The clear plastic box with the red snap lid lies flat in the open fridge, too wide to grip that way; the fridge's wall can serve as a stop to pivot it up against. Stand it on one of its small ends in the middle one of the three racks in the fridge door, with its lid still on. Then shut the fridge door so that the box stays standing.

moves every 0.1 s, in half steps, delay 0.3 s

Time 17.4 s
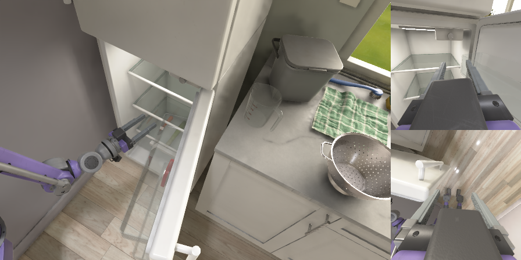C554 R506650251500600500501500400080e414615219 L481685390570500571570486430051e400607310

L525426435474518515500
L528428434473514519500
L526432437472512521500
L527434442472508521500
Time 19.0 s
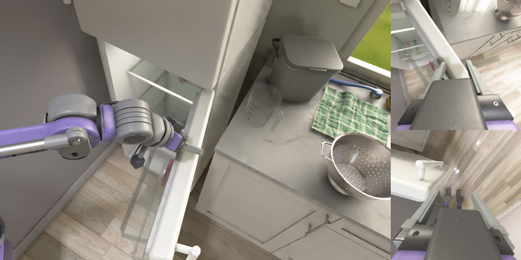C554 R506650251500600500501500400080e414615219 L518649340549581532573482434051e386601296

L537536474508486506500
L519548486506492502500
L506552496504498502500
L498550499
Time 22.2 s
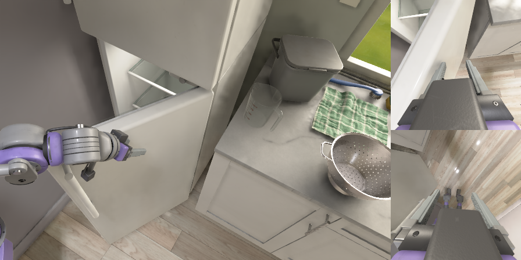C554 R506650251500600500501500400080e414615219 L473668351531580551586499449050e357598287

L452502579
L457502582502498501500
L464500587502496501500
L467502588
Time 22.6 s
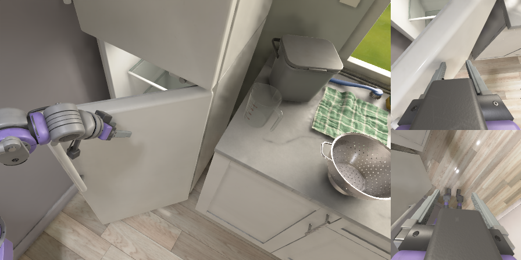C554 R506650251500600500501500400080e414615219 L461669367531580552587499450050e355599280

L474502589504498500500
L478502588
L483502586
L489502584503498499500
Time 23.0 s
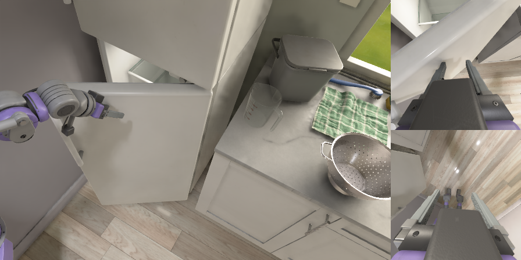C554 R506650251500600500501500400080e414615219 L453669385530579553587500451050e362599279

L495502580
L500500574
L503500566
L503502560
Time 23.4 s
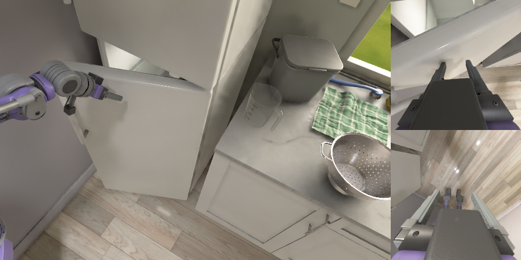C554 R506650251500600500501500400080e414615219 L449669403530578555588500452050e372598286

L504502554503500499500
L505502550
L508500542
L506500537
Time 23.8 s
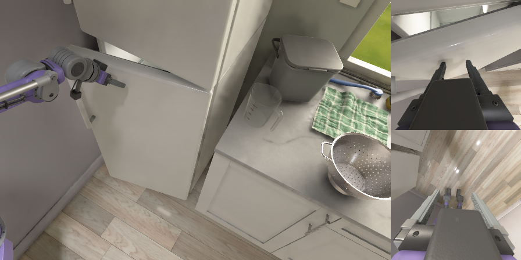C554 R506650251500600500501500400080e414615219 L449670418530578555588500452050e379599296

L506500533
L507500529
L507500525
L506502522501498498500
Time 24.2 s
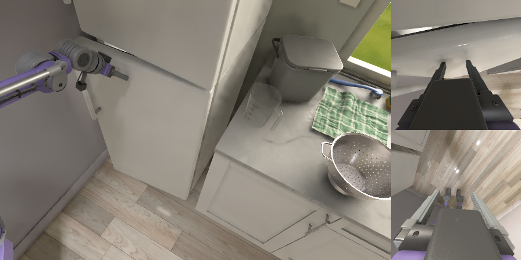C554 R506650251500600500501500400080e414615219 L451670428530577556588500452050e383600303

L507502520
L506500518
L502498510
L497496497
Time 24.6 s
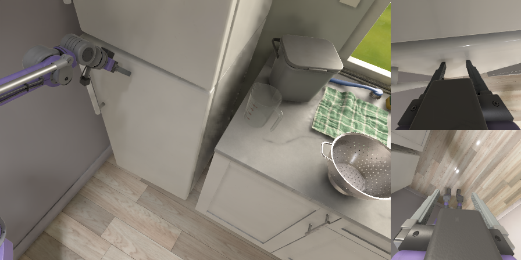C554 R506650251500600500501500400080e414615219 L452670433530577556588500453051e385602308

L485490474
L474486454
L467482439
L464482435
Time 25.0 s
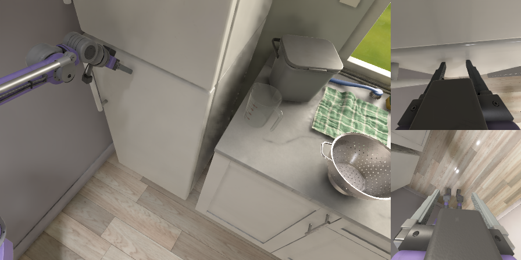C554 R506650251500600500501500400080e414615219 L452670435530577556588500453051e386602310

L471486449
L482492466
L492496484
hold
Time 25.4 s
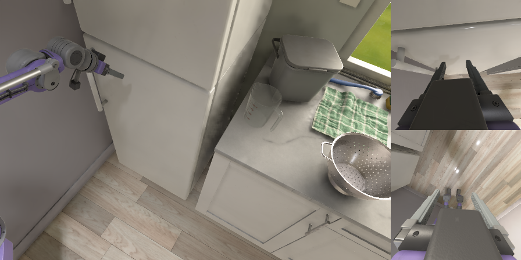C554 R506650251500600500501500400080e414615219 L446666423531577557588500453051e379599298

hold
hold
hold
hold
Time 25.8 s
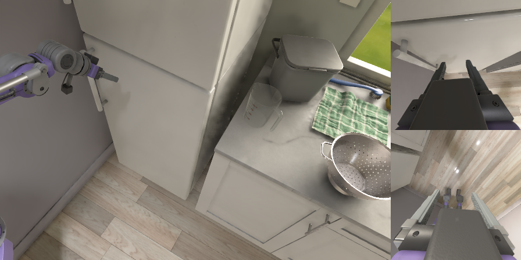C554 R506650251500600500501500400080e414615219 L443665419530577557588500453051e377599293

hold
hold
hold
hold
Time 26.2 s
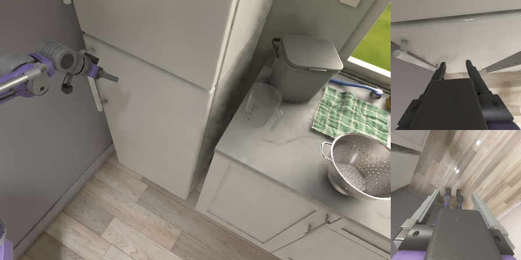C554 R506650251500600500501500400080e414615219 L443665419530577556588500453051e377599293

hold
hold
hold
hold
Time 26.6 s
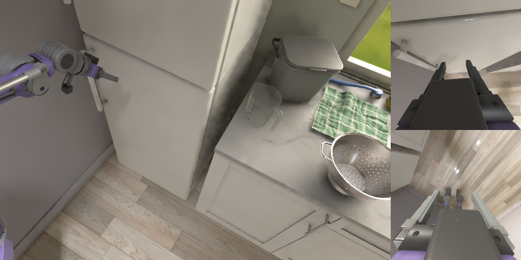C554 R506650251500600500501500400080e414615219 L443665419530577556588500453051e377599293

done
